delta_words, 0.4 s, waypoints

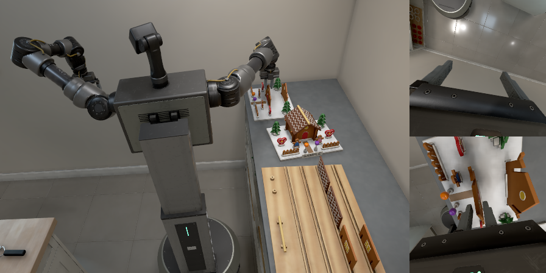R 294 1056 1575, 0 100 -1, 100 0 2, 24. L -712 856 1352, 0 100 0, -100 0 -7, 110. Base. Camera 1189, -7 67 74, 100 10 0

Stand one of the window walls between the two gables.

R right 30 up 60 near 30 ccw 6 L right 0 B500500501
